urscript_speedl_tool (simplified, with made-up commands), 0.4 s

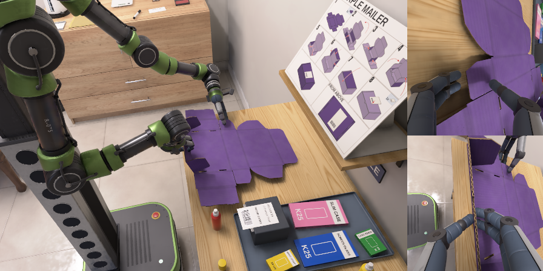R -131 842 833, 30 80 52, 90 -42 13, 0, tips 0 -9 144, 12 6 145, -12 5 145. L 22 908 1054, 26 77 -58, -6 -59 -81, 50, tips 0 34 145, 12 -33 146, -12 -33 146. Base. Camera 945, -5 68 73, 100 8 0

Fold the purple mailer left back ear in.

right: speedl(in_tool([-0.001, -0.001, 0.002, 0.00, 0.00, 0.00]), a=5)
right: rq_move(255)
right: set_thumb([0.000, 0.000, 0.000])
right: set_index([0.000, 0.000, 0.000])
right: set_middle([0.000, 0.000, 0.000])
left: speedl(in_tool([0.000, 0.043, 0.032, 0.00, 0.00, 0.00]), a=5)
left: rq_move(155)
left: set_thumb([0.000, 0.000, 0.000])
left: set_index([0.000, 0.000, 0.000])
left: set_middle([0.000, 0.000, 0.000])
set_base([0.000, 0.000, 0.000])
